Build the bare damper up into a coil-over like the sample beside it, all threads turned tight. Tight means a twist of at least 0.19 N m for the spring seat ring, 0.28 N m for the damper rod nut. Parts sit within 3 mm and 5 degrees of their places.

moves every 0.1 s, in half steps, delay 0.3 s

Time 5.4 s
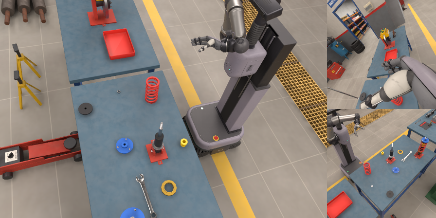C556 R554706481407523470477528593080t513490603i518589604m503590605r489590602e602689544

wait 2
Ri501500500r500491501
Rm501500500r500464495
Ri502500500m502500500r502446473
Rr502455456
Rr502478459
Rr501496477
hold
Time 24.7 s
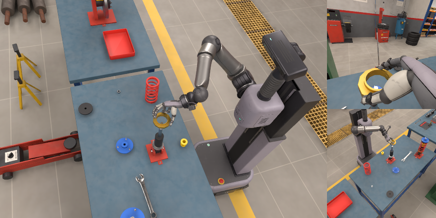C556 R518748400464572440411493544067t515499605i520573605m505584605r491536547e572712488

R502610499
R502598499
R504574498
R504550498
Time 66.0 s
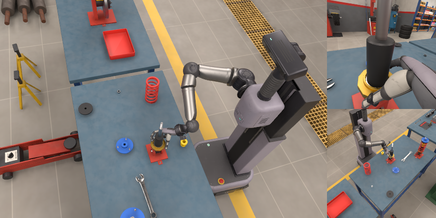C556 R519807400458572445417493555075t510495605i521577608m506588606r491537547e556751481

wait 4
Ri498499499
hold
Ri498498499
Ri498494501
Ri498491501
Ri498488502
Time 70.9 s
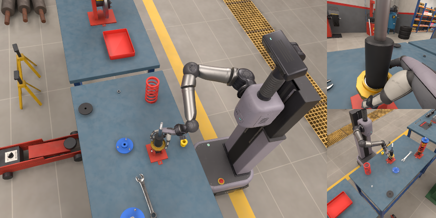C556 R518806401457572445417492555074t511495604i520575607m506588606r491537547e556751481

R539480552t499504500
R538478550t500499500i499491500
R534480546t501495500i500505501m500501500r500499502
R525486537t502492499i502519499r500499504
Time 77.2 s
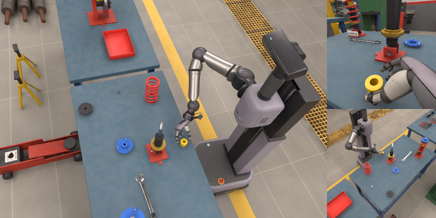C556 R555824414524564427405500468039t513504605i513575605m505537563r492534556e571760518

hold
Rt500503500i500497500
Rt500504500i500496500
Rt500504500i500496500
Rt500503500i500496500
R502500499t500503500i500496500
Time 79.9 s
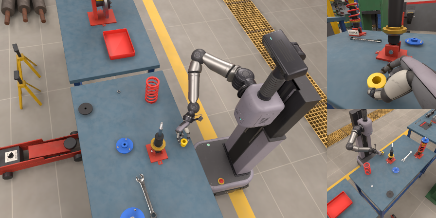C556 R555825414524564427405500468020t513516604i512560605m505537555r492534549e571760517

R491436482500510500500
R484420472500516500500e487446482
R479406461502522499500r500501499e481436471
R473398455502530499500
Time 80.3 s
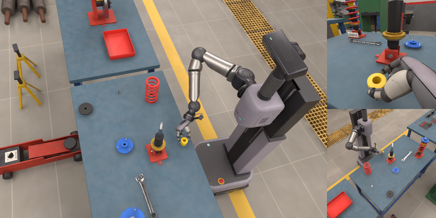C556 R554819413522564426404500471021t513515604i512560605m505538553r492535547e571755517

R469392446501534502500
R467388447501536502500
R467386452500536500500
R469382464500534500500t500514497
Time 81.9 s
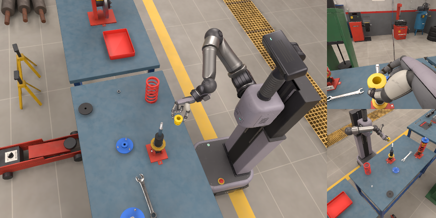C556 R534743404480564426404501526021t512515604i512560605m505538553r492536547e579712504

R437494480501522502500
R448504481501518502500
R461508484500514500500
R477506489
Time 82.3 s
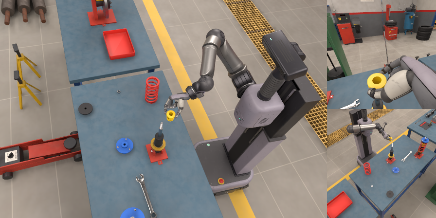C556 R523737402470565430408500539021t512515604i512560605m505538553r492536547e578708496

hold
hold
hold
R501502497
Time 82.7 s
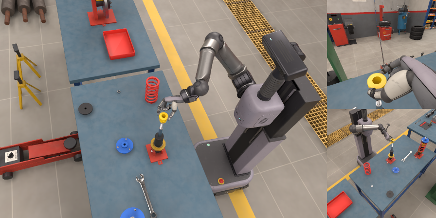C556 R518738400466565432410500544021t512515604i512560605m505538553r492536547e576708491

R501506497
R501518497
R501530497
R499546498e485518501
R499558498
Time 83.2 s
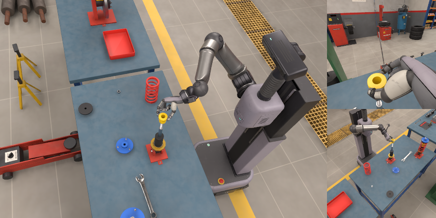C556 R517739400466565431410500545021t512515604i512560605m505538553r492536547e576709491

R500562500
R502558499
R504544498
R504530498
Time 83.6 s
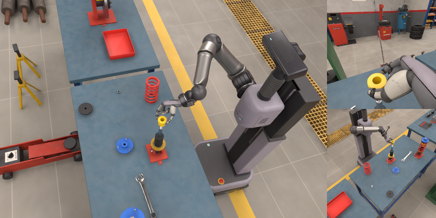C556 R517748400466565432410500544021t512515604i512560605m505538553r492536547e573711491

hold
hold
hold
hold
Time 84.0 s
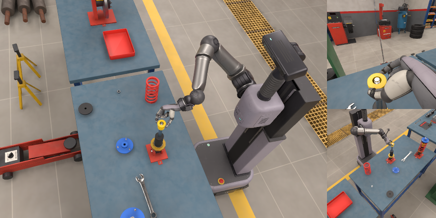C556 R517754400466565432410500545021t512515604i512560605m505538553r492536547e572713491

R502500499
R502504499
R502508499
R501510497
R501512497
R501512497
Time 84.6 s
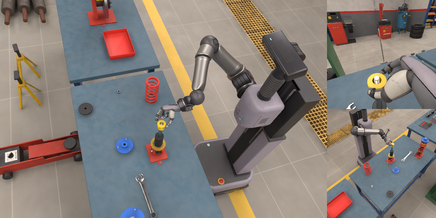C556 R517755400466565432410500544021t512515604i512560605m505538553r492536547e572713491

R502508499
R502504499
hold
hold
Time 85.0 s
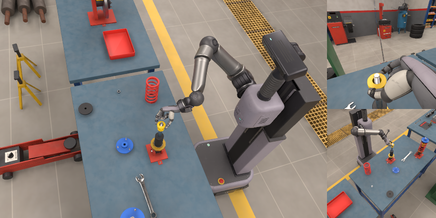C556 R517757400466565432410500544021t512515604i512560605m505538553r492536547e571714491

hold
R502502499
R504506498
R504520498
R502534499
R502552499
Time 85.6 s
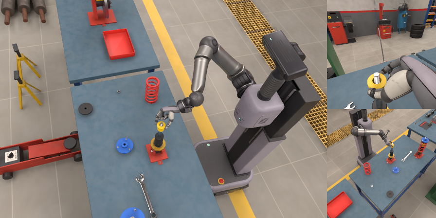C556 R517758400466565432410500544021t512515604i512560605m505538553r492536547e571714491

R502564499
R504568498
R502564499
R502548499
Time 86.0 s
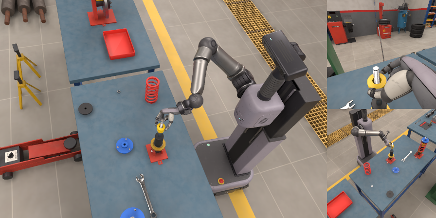C556 R517762400466565432410500545021t512515604i512560605m505538553r492536547e570716490

R502534499
hold
hold
hold
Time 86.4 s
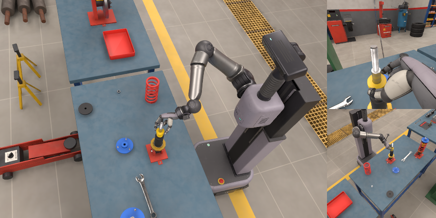C556 R517774400466565431410500545021t512515604i512560605m505538553r492536547e566721488

hold
Rt500507499i501492499
Rt500501500i500499500
Rt500499500i500502500
Rt500497500i500503500
Rt500496500i500503500
Rt500492500i500509500m500499502r500499502
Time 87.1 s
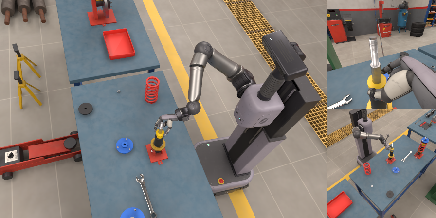C556 R517775400466565432410500544022t512514604i512561605m505538553r492536547e566721488

Rt501492500i501510500m500499506r500499504
Rm500498506r500499504
Rm500499506r500499505
Rt500499500m500500504r500499505
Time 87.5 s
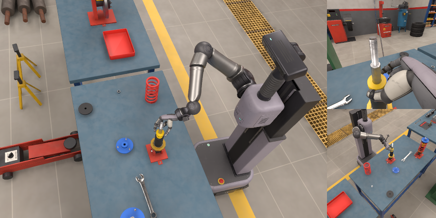C556 R517775400466565432410500544031t512509604i512567606m505537554r492535547e566721488

Rm500501503
Rr500500503
hold
Rm500500501
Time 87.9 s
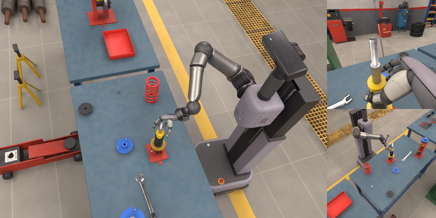C556 R517775400466565432410500544037t513505604i513573605m505536560r492534553e566721488

R503498501
R505496506
R511488517
R518480531
R523474542
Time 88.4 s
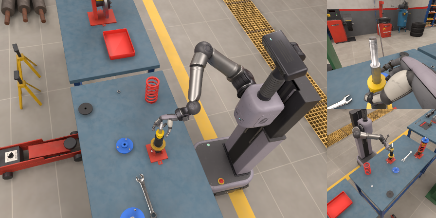C556 R518775400466565431410500544037t512505604i513573605m505537562r492534555e566721488

R526472547e523494556
R524474544
R519480533
R512488519
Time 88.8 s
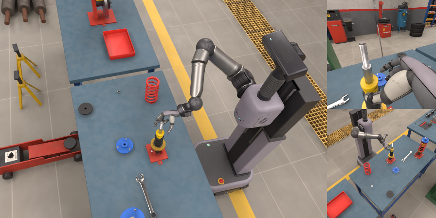C556 R521772407466564431410500544037t512505604i513573605m505537562r492534555e569719495

hold
hold
hold
Ri500501500
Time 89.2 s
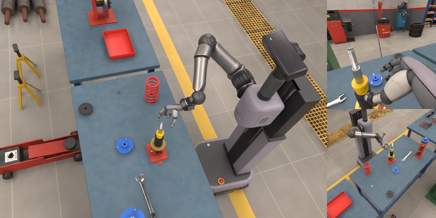C556 R523769411466564431410500544037t512505604i513573605m505537562r492534555e572719500

Rt500496501i500506499m500501504r500500501
Rt500484498i501519495m499510520r500499511
Rt499474493i504529489m498539534r498520535
Rt499471487i505528487m498566526r497553540
Rt500477486i504521488m499565509r496576520
Rt501488491r500562500
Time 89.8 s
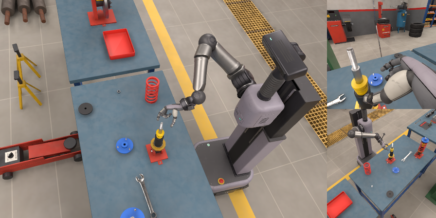C556 R523769411466565431410500544053t512496604i513584603m504540574r492533561e572719501

Rm500517493
Rt501498497r501511494
R502498499t500502502i500495504m500496504r500496503
R501500506502502499500t500509507i500488509m500489509r500488509
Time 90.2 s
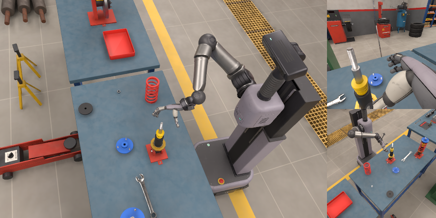C556 R523769411466565431410500544080t512470591i518610590m503608592r489605592e572719501

R499500516504502498500t500511508i500488509m500489509
R495504536509502496500t500510507i500489508m500490507r500493505
R493506553513502494500t500506504i500495504r500496503
R487508578519502493500t500504502i500497502
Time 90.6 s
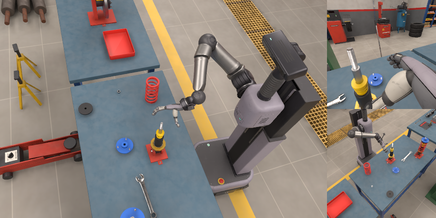C556 R523769411466565432411500545080t513472592i518606593m503606595r489605592e572719501

R484510597524502490500t500500501i500497501
R480514617530502488500t500499499i500495502m500497501
R479516629530500485500t500498499i501500500m500499500e548526579
R479518633530500485500t500502500i500501499e549534576
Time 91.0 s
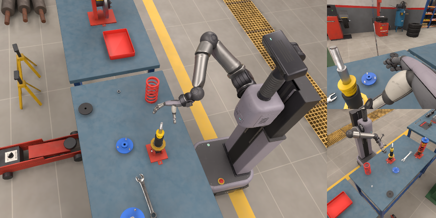C556 R521771422468571437411500546080t513482600i517596601m503596602r489597599e576719509

R478520636530500485500t501502501i500502499m500501500e549540572
R477520634533500486500t500502501e545542563
R475520635533500486500
R475520635535498485500
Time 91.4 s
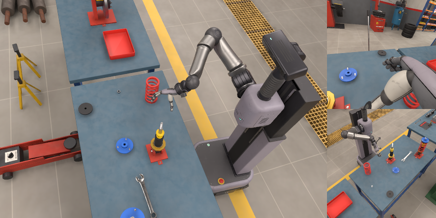C556 R518774444474583451411499546080t513482599i518594601m503595602r489596599e585724522

R475522635532498484500
R476520628532500484500
R478520618530500485500
R480516599528500488500
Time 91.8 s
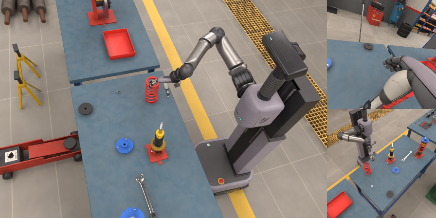C556 R514778467481593467411499546080t513483600i518595601m503596602r489596599e591731530

R484512580522500491500
R488508557515500495500
R494504537510500497500
R498502519
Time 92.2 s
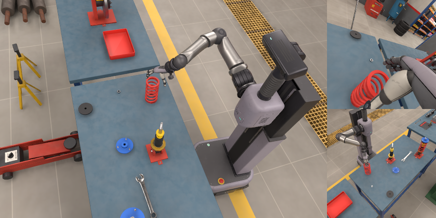C556 R511781485489598481411499545080t513483600i518595601m503596602r489596599e594735533

R499500507
R500500500502500499500
hold
hold
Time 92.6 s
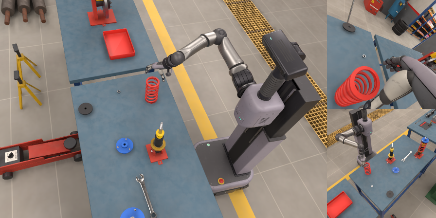C556 R509783494491599488411498545080t513483600i518595601m503596602r489596599e595736534

hold
R501502497
R498508496
R496518491
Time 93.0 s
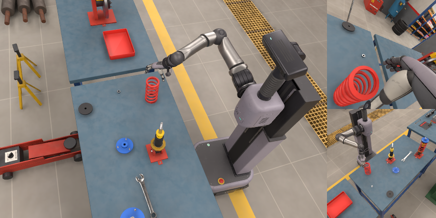C556 R509783494492599488411498545080t513483600i518595601m503596602r489596599e595736534

R494526487
R493534486
R492538484
R493534486
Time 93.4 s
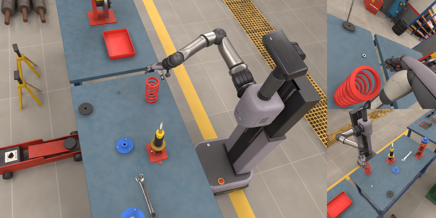C556 R508785493492599488411498545080t513483600i518595601m503596602r489596599e594736533

R496526487
R497516490
R499510494
hold
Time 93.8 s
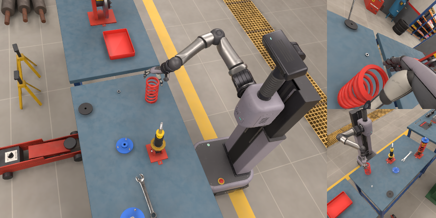C556 R507791491492599489411498545080t513483600i518595601m503596602r489596599e591735531

hold
R501498497
Rt500504502i500496502m500496502r500495503
Rt500506503i500495503m500495503r500494503
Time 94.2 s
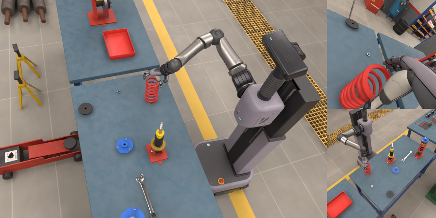C556 R507793490492599488411498545080t513483600i518595601m503596602r489596599e590734531

Rt500506503m500495503r500494503
Rt500506502i500495502m500495501r500494501
Rt500505502i500495502m500494501r500494500
Rt500504501m500495500r500495500
Rm500494500r500495500
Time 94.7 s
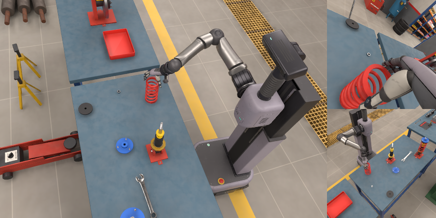C556 R507793490492599488411498545080t513489603i518590604m503590605r490590602e590734531

Rt500502501i500494501m500495500r500494500
Rt500507500i500496500m500499500
Ri500496500m500501500r500495500
Rt499501500i500501500m500499500r500499500
Rt500518502i500489502m500491500r500496501
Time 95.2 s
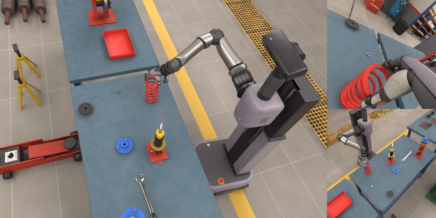C556 R507793490492599488411498545079t513493604i518586605m503585605r490583602e590734531

Rt501538499i499477502m500485500r500493501
Rt503554491i499468500m500481499r500491501
Rt502552491
Rt502552490i499469499m501481499r501491500
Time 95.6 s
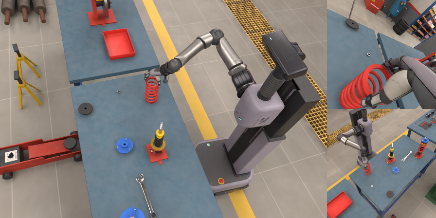C556 R506793490492599488411498545073t513498605i518582606m503584605r489581602e590734531

Rt501551489
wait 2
R500492500
R500486500
R500470500
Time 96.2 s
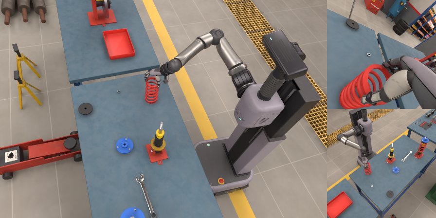C556 R507792490492599488411498545070t515499605i518581606m502583605r489580602e590734531

R502452499
R500430500t500551490m502481499r501491500
R501414502
R495406507
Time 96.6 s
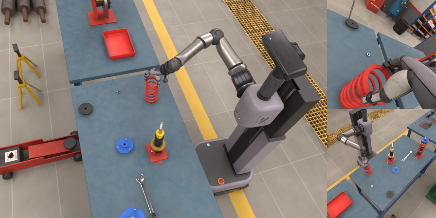C556 R506790490492599488411498545070t514499605i518581606m502583605r489580602e591734531

R492404511
R490410512500498500500
R490420512
R494436510
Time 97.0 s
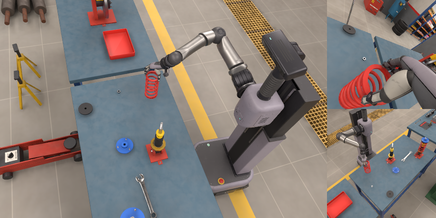C556 R505777492492599488411498545070t514499605i518581606m503583605r489580602e592730530

R496454506
hold
Rt500551490r502490500
hold
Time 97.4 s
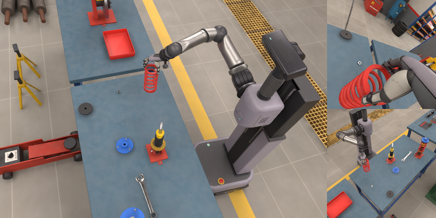C556 R504766494492599488410499544070t514499605i518581606m503583605r489580602e593727529

R504492498
hold
hold
hold
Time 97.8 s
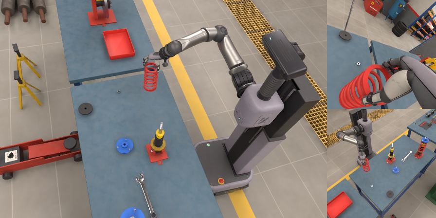C556 R503765494492599488410498544070t513499605i519581606m503583605r490580602e593727529

hold
hold
R505490497
hold
hold
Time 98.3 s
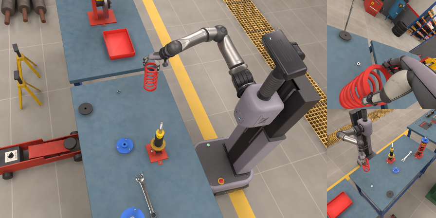C556 R503765494492599488410498544070t513499605i519581606m503583605r490580602e593727529

R504492498
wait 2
B500499502
B499495508
B497489518
B496482529
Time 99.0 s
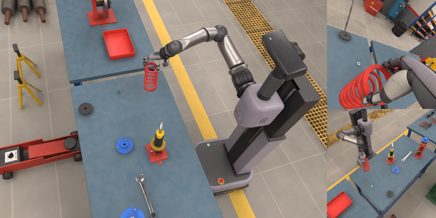C556 R504765494492599488410498544070t513499605i519581606m503583605r490580602e593727529

Rt503551490i497469498 B495475538
B494470547
B493465555
B492460563
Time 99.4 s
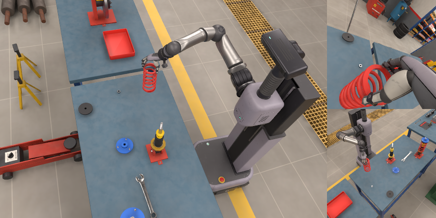C556 R501765490493599488408498539070t512499605i519581606m503583605r490580602e586727531

B492456570
B492453576
B492450580
B491447583
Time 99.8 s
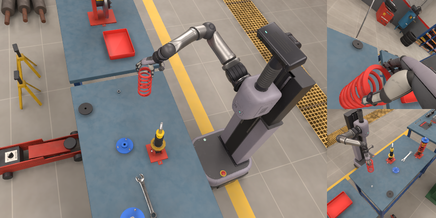C556 R494765482495599487403498526070t513499605i517581606m503583605r490580602e575727534

B491446585
B491445587
B491445587
B491446585
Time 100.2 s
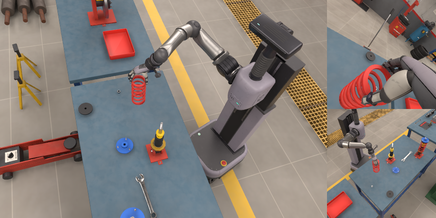C556 R486765464498599486400498501070t513499605i517581606m503583605r490580602e548727534

B491448582
B492450579
B492453574
B492457568
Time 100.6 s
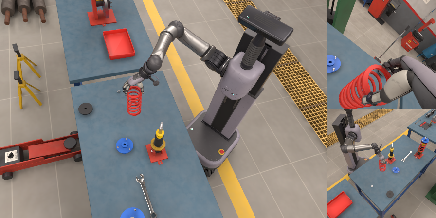C556 R482765447501599486402498479070t514499605i517581606m503583605r490580602e531727530

B493462561
R505492502 B494467554
Rt501551490 B495472545
B495478536
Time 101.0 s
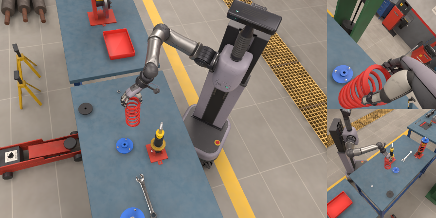C556 R483765429505599486410498457070t514499605i517581606m503583605r490580602e509727520

B496484526
B497490516
hold
hold
